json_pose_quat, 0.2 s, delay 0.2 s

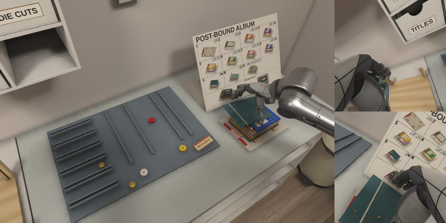R 385 -521 852, 7 8 -99, 87 -48 2, 104, tips 8 -20 127, 25 122 129, 7 122 130, -11 124 126. L 673 250 1166, 0 0 -100, -100 0 0, 104, tips 9 10 133, 25 -112 135, 7 -113 135, -11 -113 131. Base. Camera 280 118 1473, 40 -54 -74, -81 -59 0
{"right": {"position": [0.385, -0.521, 0.852], "rotation": [0.016, -0.860, -0.508, -0.050], "gripper": 0.104, "thumb": [0.008, -0.020, 0.127], "index": [0.025, 0.122, 0.129], "middle": [0.007, 0.122, 0.130], "ring": [-0.011, 0.124, 0.126]}, "left": {"position": [0.673, 0.250, 1.166], "rotation": [0.000, 0.707, -0.707, -0.001], "gripper": 0.104, "thumb": [0.009, 0.010, 0.133], "index": [0.025, -0.112, 0.135], "middle": [0.007, -0.113, 0.135], "ring": [-0.011, -0.113, 0.131]}, "base": [0.000, 0.000, 0.000]}

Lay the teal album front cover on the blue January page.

{"right": {"position": [0.385, -0.522, 0.841], "thumb": [0.008, -0.021, 0.127], "middle": [0.007, 0.122, 0.129]}}
